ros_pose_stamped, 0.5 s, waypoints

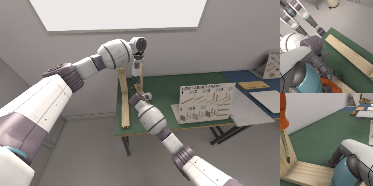R 752 -13 820, 50 21 -84, 38 -93 -1, 34, tips 22 20 153, 22 94 155, 9 55 79. L 761 39 1049, 38 -11 -92, 92 -5 39, 13, tips 20 -42 153, 34 -73 154, 11 -77 156. Base. Head 2 46. Camera 125 2 1538, 69 3 -72, 4 -100 0
right_pose: {position: {x: 0.7524, y: -0.0129, z: 0.8199}, orientation: {x: -0.941, y: -0.184, z: -0.279, w: 0.057}}
right_gripper: {position: 0.0341}
right_thumb: {thumb_x: 0.0218, thumb_y: 0.0203, thumb_z: 0.1529}
right_index: {index_x: 0.0218, index_y: 0.0940, index_z: 0.1547}
right_middle: {middle_x: 0.0087, middle_y: 0.0555, middle_z: 0.0790}
left_pose: {position: {x: 0.7613, y: 0.0391, z: 1.0492}, orientation: {x: 0.716, y: 0.668, z: 0.104, w: 0.175}}
left_gripper: {position: 0.0130}
left_thumb: {thumb_x: 0.0200, thumb_y: -0.0417, thumb_z: 0.1527}
left_index: {index_x: 0.0342, index_y: -0.0728, index_z: 0.1539}
left_middle: {middle_x: 0.0105, middle_y: -0.0774, middle_z: 0.1556}
base: {forward: 0.0000, left: 0.0000, turn_left: 0.000}
head: {pan: 0.036, tilt: 0.802}

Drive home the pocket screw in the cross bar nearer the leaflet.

right_pose: {position: {x: 0.7522, y: -0.0127, z: 0.8188}, orientation: {x: -0.941, y: -0.183, z: -0.278, w: 0.059}}
right_gripper: {position: 0.0189}
right_thumb: {thumb_x: 0.0242, thumb_y: 0.0494, thumb_z: 0.1469}
right_index: {index_x: 0.0259, index_y: 0.0654, index_z: 0.1475}
right_middle: {middle_x: 0.0086, middle_y: 0.0547, middle_z: 0.0796}
left_pose: {position: {x: 0.7673, y: 0.0269, z: 1.0519}, orientation: {x: 0.260, y: 0.945, z: 0.033, w: 0.194}}
left_gripper: {position: 0.0005}
left_thumb: {thumb_x: 0.0261, thumb_y: -0.0698, thumb_z: 0.1416}
left_index: {index_x: 0.0313, index_y: -0.0613, index_z: 0.1495}
left_middle: {middle_x: 0.0082, middle_y: -0.0586, middle_z: 0.1467}
base: {forward: 0.0001, left: 0.0001, turn_left: 0.000}
